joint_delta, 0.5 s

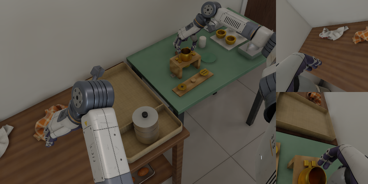R joints -42 63 60 77 94 -73 -49, 327 -707 141, 1 0 -100, 99 17 1, 47, tips 15 16 124, 24 77 125, 6 78 125, -10 41 61, -21 40 55. L joints 91 1 -61 71 46 -100 57, 639 -57 370, 0 0 -100, -100 0 0, 96, tips 15 12 123, 21 -106 124, 4 -106 125, -13 -107 122, -28 -104 102. Torso joints 724. Base. Camera 355 284 965, 16 -64 -75, -99 -13 -10

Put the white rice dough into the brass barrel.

R531575472422525488495509t500496500i500505500m500505500r500500504l500500504 L500499500498500501499500 B500500500
